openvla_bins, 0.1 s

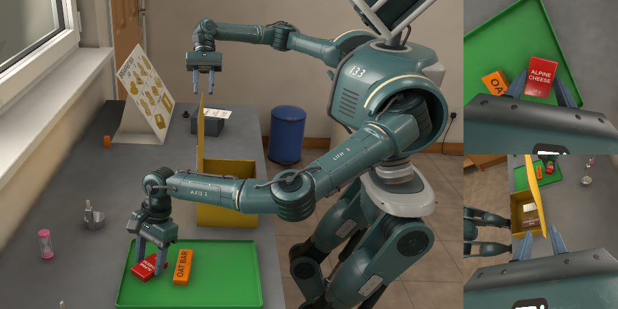R -87 -199 1405, -1 96 -28, -100 -2 -2, 34. L -195 257 1080, -17 93 32, -78 -32 54, 55. Base. Camera 761, 4 -88 -46

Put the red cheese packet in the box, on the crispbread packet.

128 128 128 128 128 128 79 128 128 128 128 128 128 121 128 128 128
